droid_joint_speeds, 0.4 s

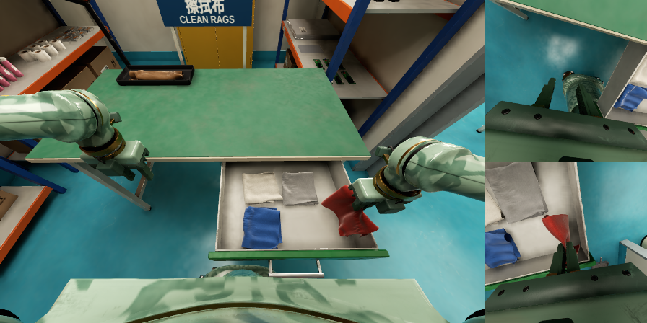R joints 57 78 -62 142 106 -110 98, 324 -317 831, 0 -7 -100, 0 -100 7, 4. L joints 125 65 -124 131 114 -88 90, 394 281 873, 0 0 -100, 2 -100 0, 41. Torso joints 240. Base. Head 0 56. Camera 180 0 1261, 56 0 -83, 0 -100 0

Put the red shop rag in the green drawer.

[-0.12, 0.09, -0.04, 0.01, -0.20, 0.18, -0.12, 0.94, 0.00, 0.00, 0.00, 0.00, 0.00, 0.00, 0.00, 0.63, 0.000, 0.000, 0.000, 0.000, 0.00, 0.00]
